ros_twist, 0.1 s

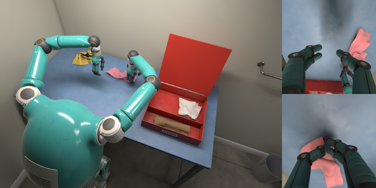R 593 -129 50, -3 1 -100, -95 32 3, 0, tips 0 -6 144, 12 2 146, -12 -1 144. L 485 66 164, -4 -6 -100, 100 -2 -4, 35, tips 0 27 145, 12 -25 147, -12 -25 146. Base. Camera -246 -440 1053, 59 16 -79, 35 -94 7

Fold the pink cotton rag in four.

right_twist: {linear: {x: -0.033, y: -0.009, z: 0.014}, angular: {x: 0.00, y: -0.01, z: 0.10}}
right_gripper: {position: 0.000}
right_thumb: {thumb_x: 0.000, thumb_y: 0.000, thumb_z: 0.000}
right_index: {index_x: 0.000, index_y: 0.000, index_z: 0.000}
right_middle: {middle_x: 0.000, middle_y: 0.000, middle_z: 0.000}
left_twist: {linear: {x: 0.000, y: 0.000, z: 0.000}, angular: {x: 0.00, y: 0.00, z: 0.00}}
left_gripper: {position: 0.035}
left_thumb: {thumb_x: 0.000, thumb_y: 0.000, thumb_z: 0.000}
left_index: {index_x: 0.000, index_y: 0.000, index_z: 0.000}
left_middle: {middle_x: 0.000, middle_y: 0.000, middle_z: 0.000}
cmd_vel: {linear: {x: 0.000, y: 0.000}, angular: {z: 0.00}}
